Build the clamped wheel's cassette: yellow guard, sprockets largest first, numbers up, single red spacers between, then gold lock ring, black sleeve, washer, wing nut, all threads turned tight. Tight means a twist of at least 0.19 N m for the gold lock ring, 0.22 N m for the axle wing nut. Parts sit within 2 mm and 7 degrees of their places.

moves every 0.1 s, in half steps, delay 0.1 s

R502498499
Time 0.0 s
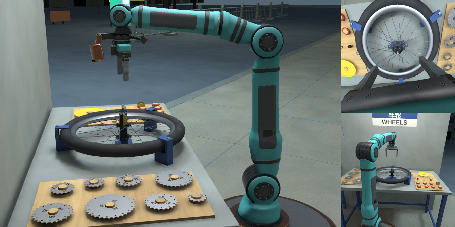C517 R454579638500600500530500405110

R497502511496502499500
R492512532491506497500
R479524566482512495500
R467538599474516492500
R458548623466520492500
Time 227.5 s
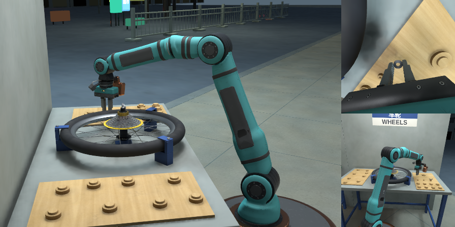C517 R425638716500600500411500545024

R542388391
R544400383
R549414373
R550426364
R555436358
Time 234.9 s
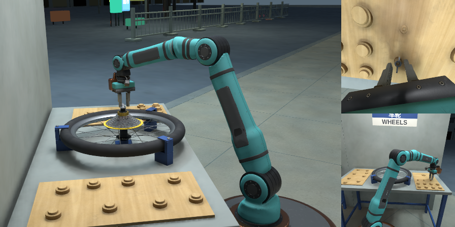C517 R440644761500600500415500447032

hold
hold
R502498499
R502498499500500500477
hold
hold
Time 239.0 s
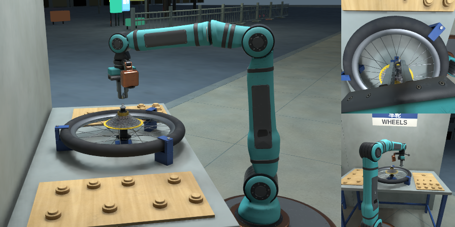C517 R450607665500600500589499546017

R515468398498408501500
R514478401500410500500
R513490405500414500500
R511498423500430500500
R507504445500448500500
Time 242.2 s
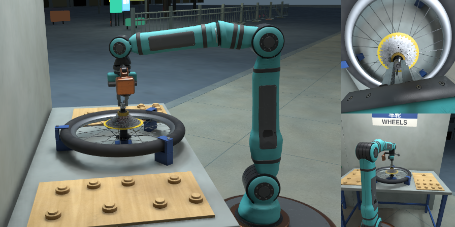C517 R453608638500600500599500512017

R504502501500644500500
R504502501500644500500
R504502501500644500500
R504502501500644500500
R504502501500644500500
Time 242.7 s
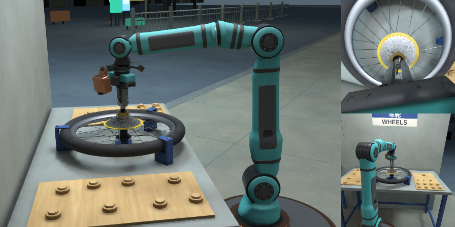C517 R453608638500600500565500424017

R504502501500644500500
R506502500500644500500
R506502498500644500500
R506502498500644500500
R506502498501644497500
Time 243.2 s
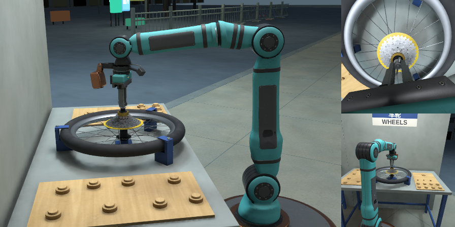C517 R453608638499600500473499404017

R506502498499644498500
R506502498499644498500
R504502499499644498500
R504502499499644498500
R504502499499644498500
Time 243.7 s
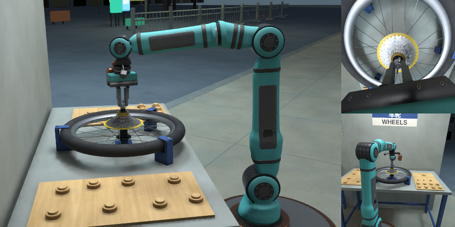C517 R453609638499600500405499469017

R504502499499644498500
R504502499499644498500
R504502499499644498500
R504502499499644498500
R504502499500644500500
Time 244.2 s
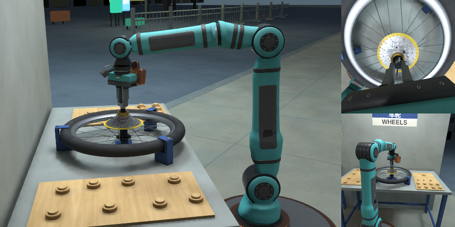C517 R453609638499600500421499562017

R504502499500636500500
R504502499500600500500
hold
hold
hold
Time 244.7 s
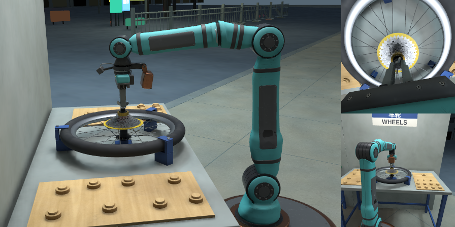C517 R453609638500600500481499598017

R504500499500504500500
hold
hold
hold
R504502499499498498540
R504502499499490498540
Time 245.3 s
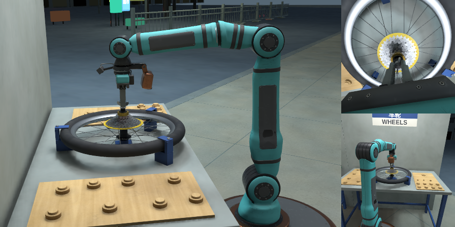C517 R453609638500600500483499599017

R502500499500454500534
R502496499500412500500
R502496499500380500500
R502496499500364500500
R502498499500360500500
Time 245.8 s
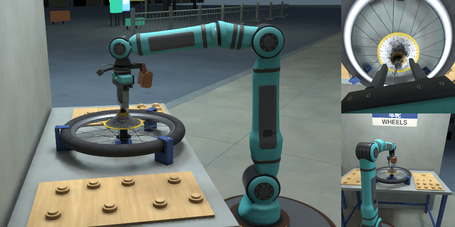C517 R453609638500600500449500586059

R502498499500358500500
R502498499500358500500
R502498499500358500500
R502498499500358500500
R502496499500358500500
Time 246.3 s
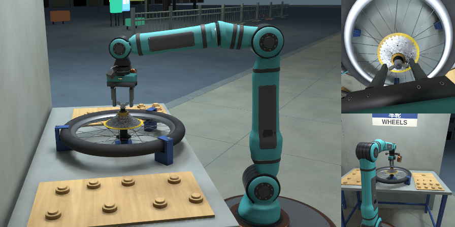C517 R453609638500600500400500506059

R502496499498358501500
R502496499498358501500
R503498501498358501500
R503498501500356500500
R502498499500356500500
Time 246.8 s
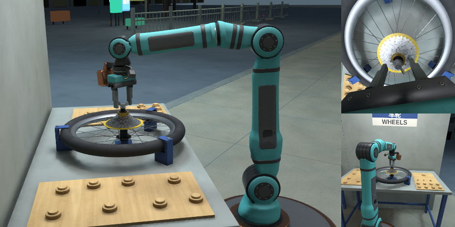C517 R453609638500600500439500421059

R502498499500358500500
R502498499498358501500
R502498499498358501500
R504498499498358501500
R504498499500358500500
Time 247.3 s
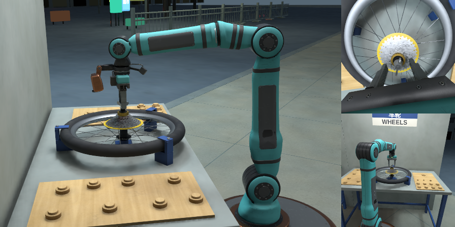C517 R453609638500600500532500405059

R502498499500358500500
R502496499500358500500
R502498499500358500500
R502498499500358500500
R502498499500358500500
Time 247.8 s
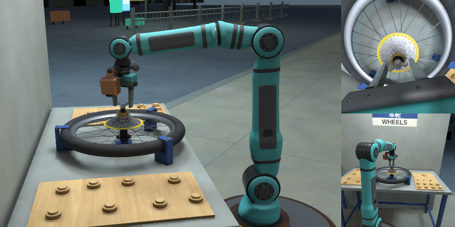C517 R453609638500600500597500474059

R502498499500358500500
R502498499500358500500
R503498501499358498500
R502496499499358498500
R502496499500364500500
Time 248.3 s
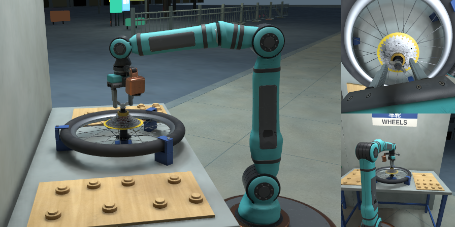C517 R453609638500600500576500565059

R502496499500400500500
R502498499500442500460
R502498499500478500460
R502498499500504500460
R502498499500546500478
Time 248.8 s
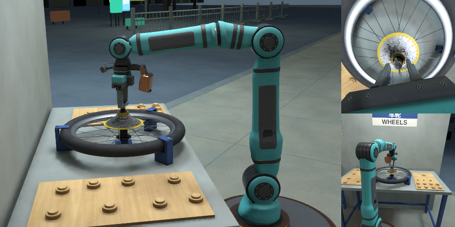C517 R453609638500600500522500597032

R502498499500588500500
R502498499500622500500
R502498499500636500500
R502498499500640500500
R502498499500642500500
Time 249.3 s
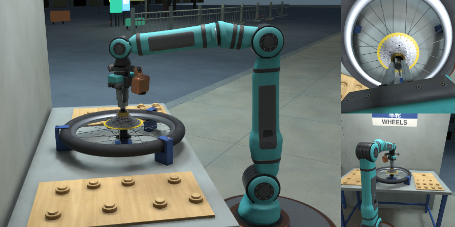C517 R453609638500600500570500571018

R502498499500642500500
R502498499500642500500
R504498499500642500500
R504498499500642500500
R504498499500644500500
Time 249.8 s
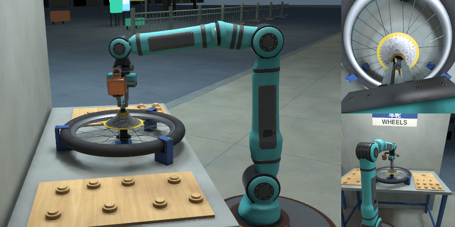C517 R453609638500600500598500482018

R504498499500644500500
R504498499502644499500
R504498499502642499500
R504498499502642499500
R504498499500642500500
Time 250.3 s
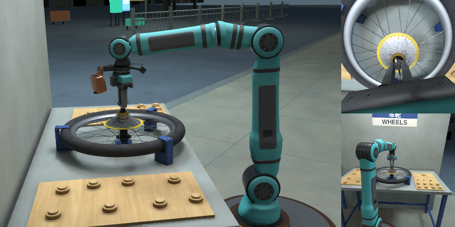C517 R453609638500600500539500408018

R504498499500642500500
R504498499500642500500
R504498499502642499500
R504498499502642499500
R504498499502642499500
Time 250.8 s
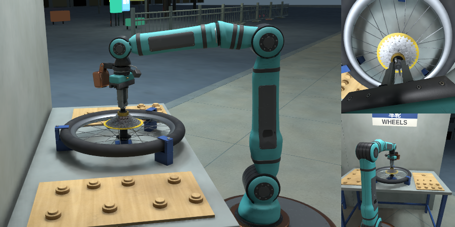C517 R453609638500600500446500416018

R504498499500642500500
R504498499500644500500
R504498499500644500500
R504498499500644500500
R504498499500642500500
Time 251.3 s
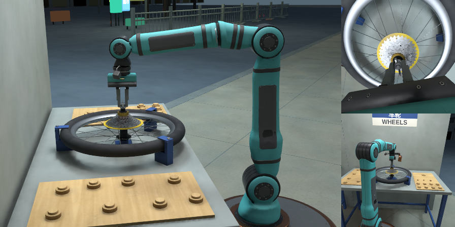C517 R453609638500600500400500499018

R504498499500642500500
R504498499499642498500
R504498499499642498500
R504498499500636500500
R504498499500600500500
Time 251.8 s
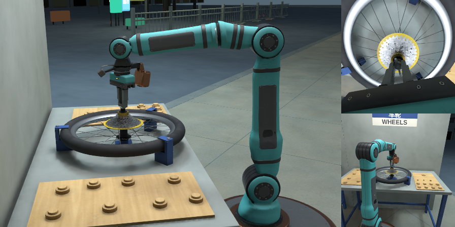C517 R453609638500600500443500582018

hold
hold
hold
hold
hold
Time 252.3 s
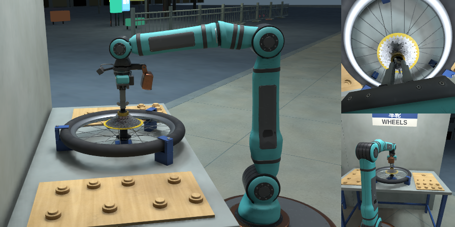C517 R453609638500600500483500599018

R504498499500498500540
R502498499500488500500
R502498499500452500500
R502498499500412500500
R502498499500380500500
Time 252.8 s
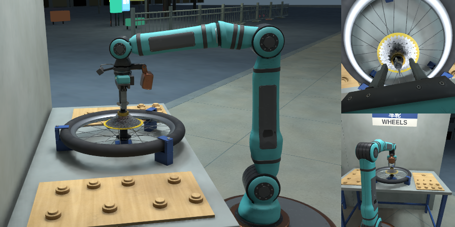C517 R453609638500600500471500596058

R502496499500364500500
R502496499500358500500
R502498499500356500500
R502498499500358500500
R502498499500358500500
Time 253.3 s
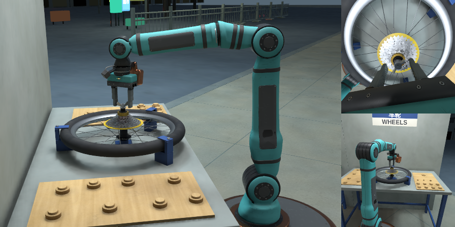C517 R453609638500600500406500534058

R502498499500358500500
R504498499500356500500
R504496499500356500500
R504496499501356502500
R502496499501358502500
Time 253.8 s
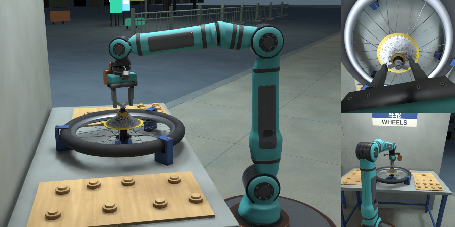C517 R453609638501600500420500441058

R503498501500358500500
R503498501500358500500
R502498499500358500500
R502498499498358501500
R502498499498356501500
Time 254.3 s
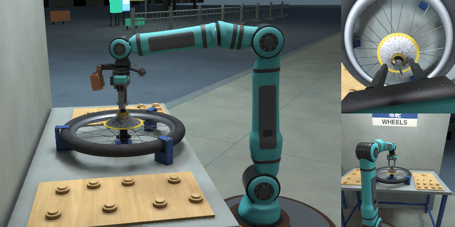C517 R453609638500600501504501400058

R502498499500356500500
R502498499500356500500
R502498499500358500500
R502498499500358500500
R502498499500358500500
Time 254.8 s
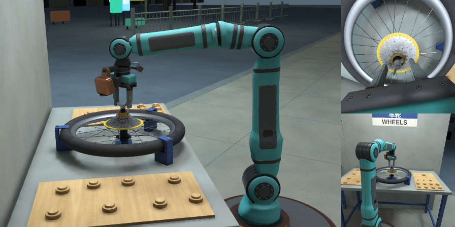C517 R453609638500600500586500449058

R502496499500358500500
R502496499499358498500
R502498499499356498500
R502498499500356500500
R503498501500356500500
